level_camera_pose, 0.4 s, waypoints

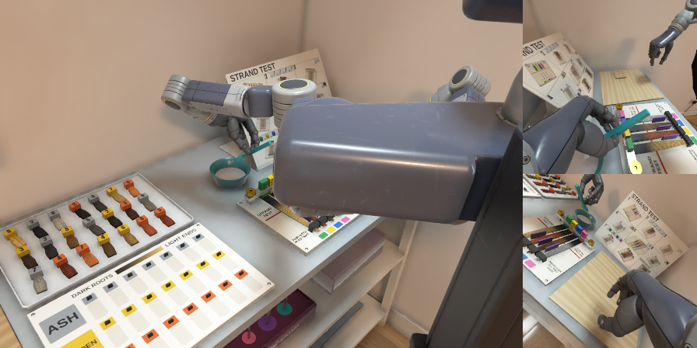R 392 545 950, 0 100 -1, -81 1 59, 21, tips 15 22 125, 15 72 126, 6 43 74, -10 40 66, -21 39 59. L -9 546 933, 48 81 -33, -59 2 -81, 9, tips 15 -33 124, 25 -56 126, 6 -58 125, -10 -43 56, -22 -42 51. Base. Camera 692, 2 56 83, 100 -3 0
R598636488500600499419501559021t500500500i500500500m500500500r500500500l500500500 L498637483548581467441502419009t500500500i500500500m500500500r500500500l500500500 B500500500

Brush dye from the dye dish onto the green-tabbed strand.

R598636487500600499419500559021 L512632468547578459433501426000t504482494i497511496m500508496l501500500
